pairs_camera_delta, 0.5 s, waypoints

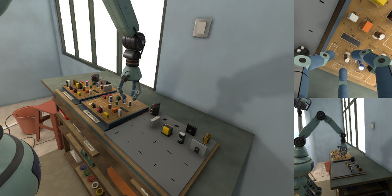R -81 -11 689, -11 90 43, -72 -37 59, 37, tips 0 -26 146, 23 13 146, -24 14 146. Base. Camera 1197, 9 -90 -42

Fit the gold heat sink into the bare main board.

position x=+157 y=+52 z=-78 rotation rx=-0.5 ry=+0.3 rz=-0.8 grip=+1 thumb thumb_x=+0 thumb_y=+0 thumb_z=+0 index index_x=+0 index_y=+0 index_z=-1 middle middle_x=-1 middle_y=+0 middle_z=+0 | base forward=+0 left=+0 turn_left=+0.0
